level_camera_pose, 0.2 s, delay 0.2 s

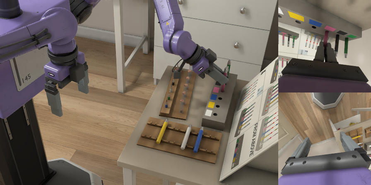R -178 620 743, 0 100 0, 52 0 85, 94. L 275 766 1021, 76 64 -6, 8 0 100, 11. Base. Camera 856, 0 63 78, 100 1 0
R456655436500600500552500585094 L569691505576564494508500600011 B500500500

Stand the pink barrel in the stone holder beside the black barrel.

R455655436 L569694505576564494508500600000
